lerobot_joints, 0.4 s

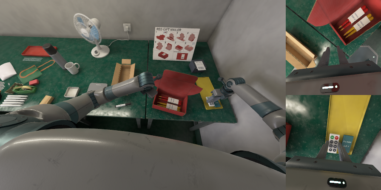R joints 35 52 -53 76 62 -73 4, 567 -491 44, 0 0 -100, 24 -97 0, 39. L joints 33 18 -61 120 27 -109 32, 479 32 173, 26 -3 -97, -60 -79 -13, 30. Torso joints 874. Base. Camera 120 8 830, 46 8 -88, 16 -99 0
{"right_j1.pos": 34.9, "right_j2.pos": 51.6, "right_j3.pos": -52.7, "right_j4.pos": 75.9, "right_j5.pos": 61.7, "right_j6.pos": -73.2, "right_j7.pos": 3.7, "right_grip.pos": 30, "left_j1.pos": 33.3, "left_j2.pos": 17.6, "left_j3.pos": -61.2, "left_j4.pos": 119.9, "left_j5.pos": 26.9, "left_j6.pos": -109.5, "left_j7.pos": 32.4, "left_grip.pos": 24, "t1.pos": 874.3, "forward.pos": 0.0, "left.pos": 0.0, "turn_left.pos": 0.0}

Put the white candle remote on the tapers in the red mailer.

{"right_j1.pos": 32.8, "right_j2.pos": 61.1, "right_j3.pos": -50.1, "right_j4.pos": 94.5, "right_j5.pos": 64.5, "right_j6.pos": -79.1, "right_j7.pos": 12.9, "right_grip.pos": 23, "left_j1.pos": 33.3, "left_j2.pos": 17.6, "left_j3.pos": -61.2, "left_j4.pos": 119.9, "left_j5.pos": 26.9, "left_j6.pos": -109.5, "left_j7.pos": 32.5, "left_grip.pos": 24, "t1.pos": 874.2, "forward.pos": 0.1, "left.pos": -0.1, "turn_left.pos": 0.0}
